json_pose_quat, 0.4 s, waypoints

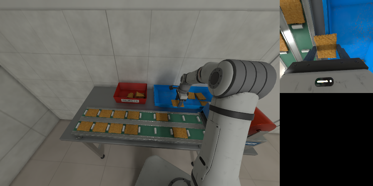R 579 166 110, 0 0 -100, 90 43 0, 69. Base. Head 29 44. Camera -5 190 686, 63 36 -69, 49 -87 0
{"arm": {"position": [0.579, 0.166, 0.110], "rotation": [0.001, 0.535, 0.845, -0.002], "gripper": 0.069}, "base": [0.000, 0.000, 0.000], "head": [0.514, 0.761]}

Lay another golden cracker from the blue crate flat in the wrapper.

{"arm": {"position": [0.461, 0.269, 0.102], "rotation": [-0.002, 0.535, 0.845, -0.003], "gripper": 0.067}}
